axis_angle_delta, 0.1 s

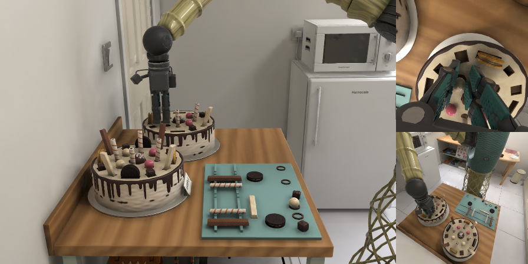R 780 -384 116, 0 0 -100, -27 -96 0, 20. Base. Camera 1002 798 512, -26 -90 -35, -96 28 -2

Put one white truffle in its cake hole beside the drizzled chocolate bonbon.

position: 0.0 0.0 -0.8; gripper: 1.8
base: 0.0 0.0 0.0
